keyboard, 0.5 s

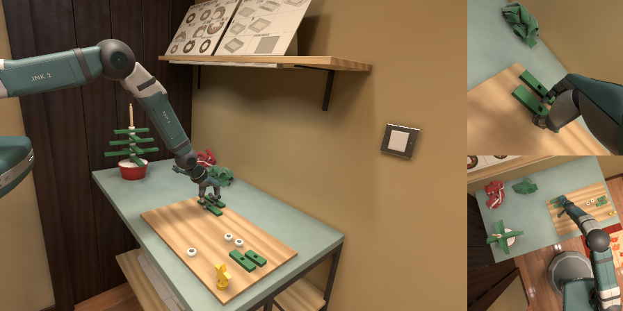R -55 489 886, 4 100 -5, 75 1 67, 18, tips 15 23 124, 15 70 125, 7 43 74. Base. Camera 520, 2 30 95, 100 -8 0

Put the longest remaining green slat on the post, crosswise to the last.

> a1 f1 x6 thumb 0 5 0 index 0 -4 0
